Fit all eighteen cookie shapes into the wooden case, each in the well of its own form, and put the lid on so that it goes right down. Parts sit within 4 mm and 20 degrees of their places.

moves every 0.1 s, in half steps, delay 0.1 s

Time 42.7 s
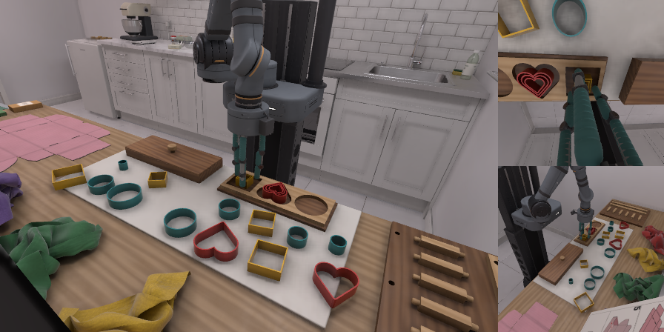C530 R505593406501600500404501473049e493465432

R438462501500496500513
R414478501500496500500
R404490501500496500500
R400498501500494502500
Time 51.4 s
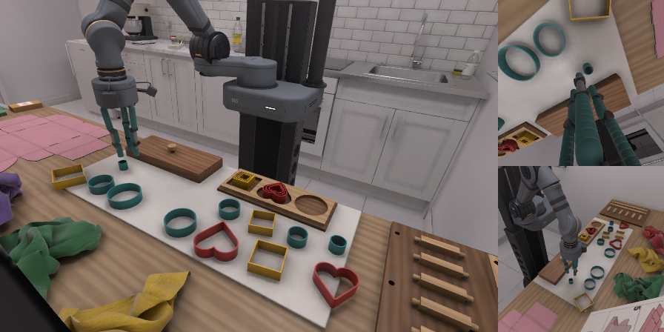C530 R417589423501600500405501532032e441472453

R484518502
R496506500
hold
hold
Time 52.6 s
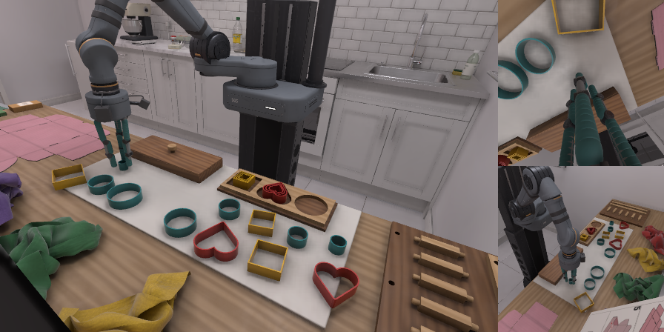C530 R414598424500600500406500533032e437477450

hold
R500500500500500500488
hold
hold
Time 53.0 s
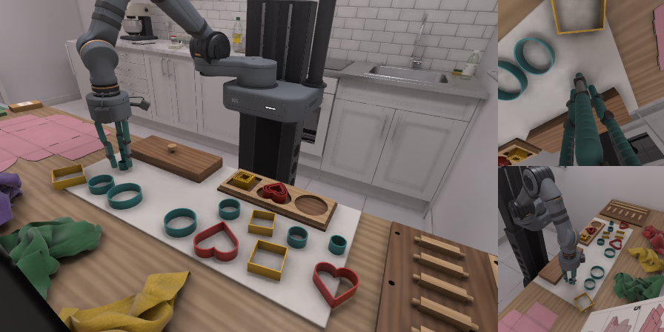C530 R414598424500600500406500533027e437477450

hold
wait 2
R500496500500500500495
R500472500
R506448498
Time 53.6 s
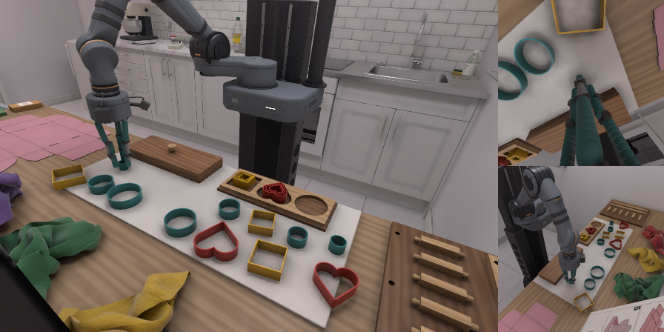C530 R414598424500600500406500533024e438476451

R534438490
R564442481
R586462473
R598482469
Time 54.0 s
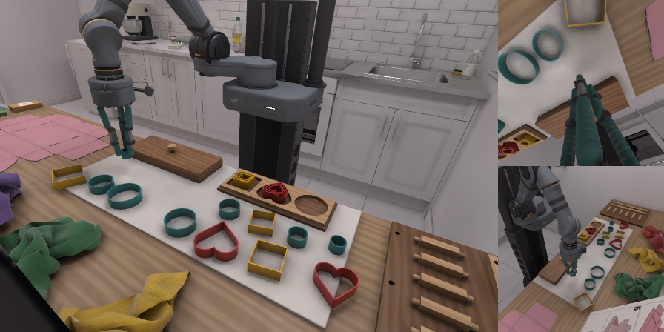C530 R423585421500600499406500533024e449467453

R602496469e554486489
R602500467
R606500470
R606500468
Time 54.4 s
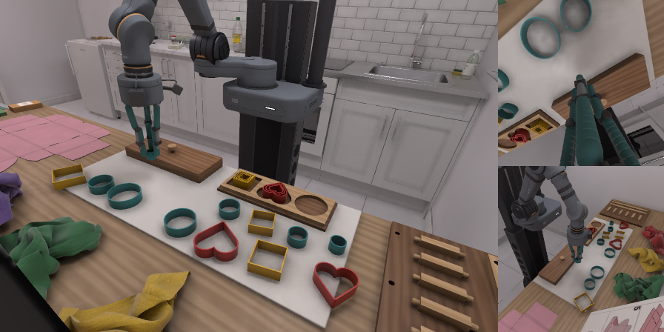C530 R445584415500600500406500533024e461465449

R604502468
R602500467
R602500467
R602500469
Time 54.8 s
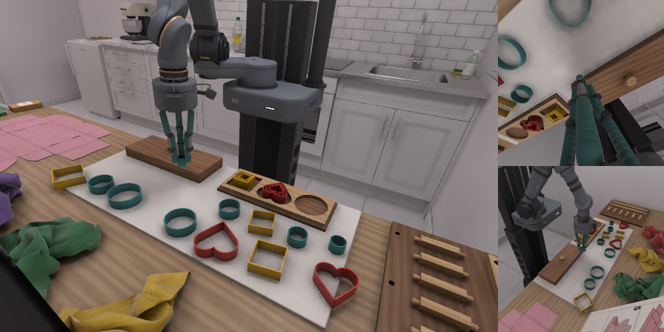C530 R467584407500600500406500533024e472463443

R604500468
R604500468
R604500468498500498500
R602502467
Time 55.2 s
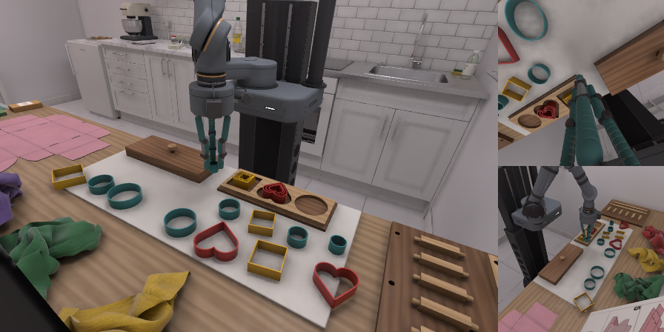C530 R490584400500600500406500533024e484464436

R602500467
R602500467
R604500468
R604500468
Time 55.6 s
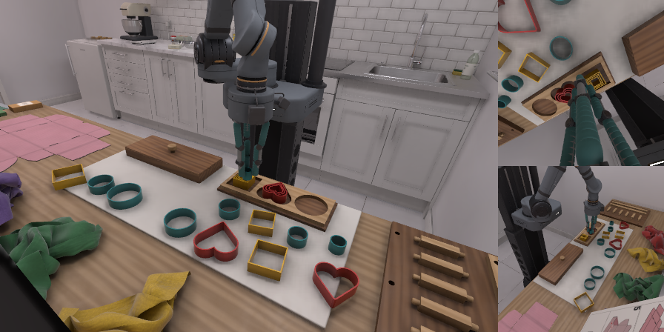C530 R512584393500600499406501533024e497466429

R602500467
R602502467500502500500e560524473
R598506469
R588512473498500498500
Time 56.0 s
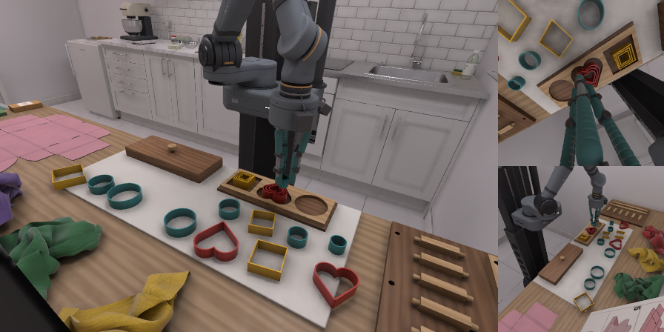C530 R534584386500600500406500534024e511471422

R564520479
R540526487
R516518494
R504506498
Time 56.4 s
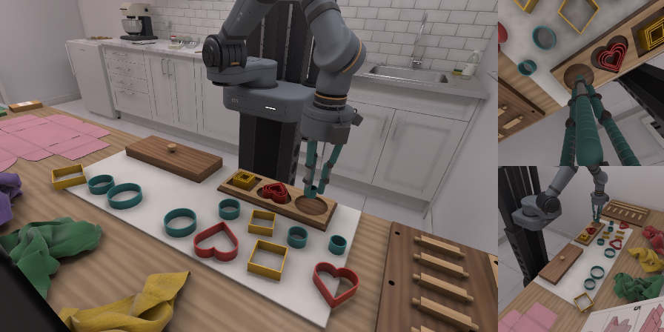C530 R546589383500600500406501534024e519476417

hold
hold
R498504500502500500500
R498508500
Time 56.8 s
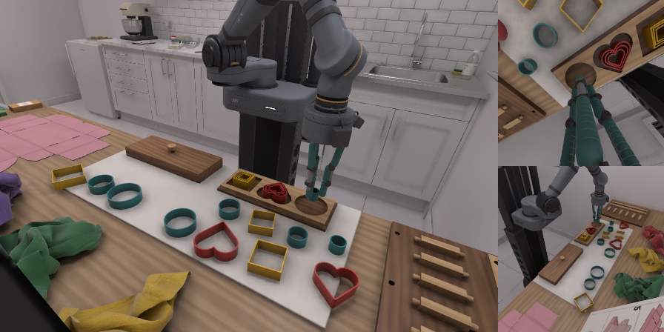C530 R547589382501600499406501534024e519476417

R500518500502500498500
R500526500
R500526500500500500500
R500524500
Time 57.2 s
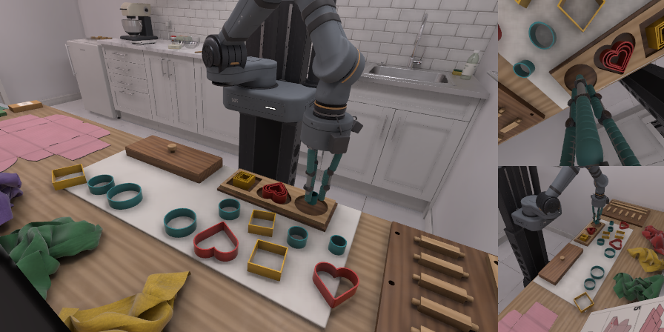C530 R546593382502600500406501534024e520478415

R500516500
R500510500500500500510
R500504500500500500507
hold
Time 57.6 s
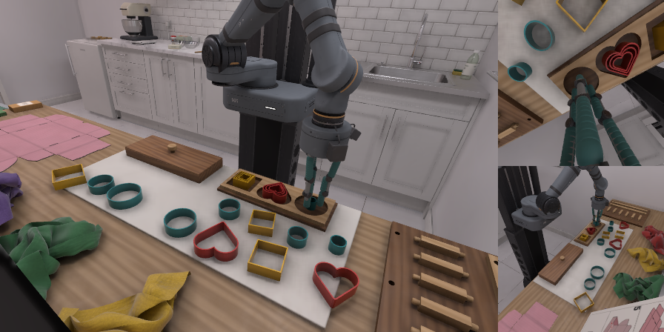C530 R546596382501600501406501534028e520480414

hold
hold
hold
R500472500
R500444494
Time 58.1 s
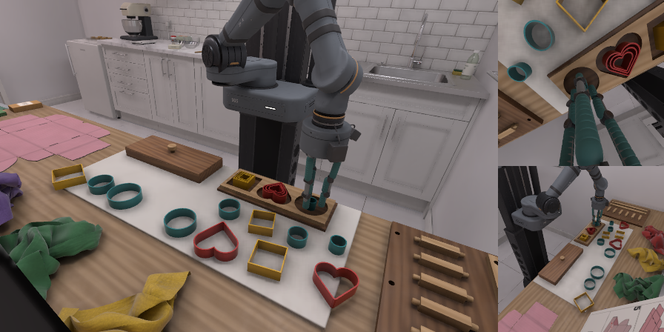C530 R546596382501600500406501534031e520479415

R508438466
R517452432500500500511
R525474406
R528494394
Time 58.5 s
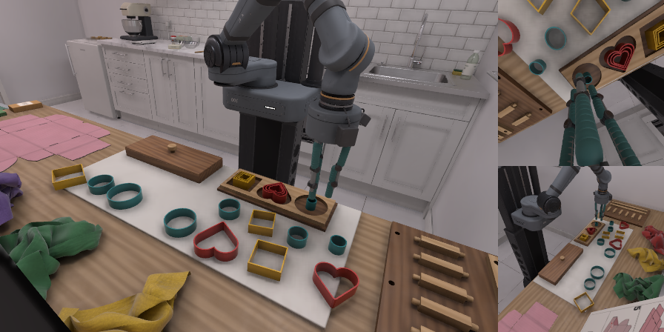C530 R549584373502600500406502534035e520478411

R525514398
R521528410
R515540442
R506544474496502500500
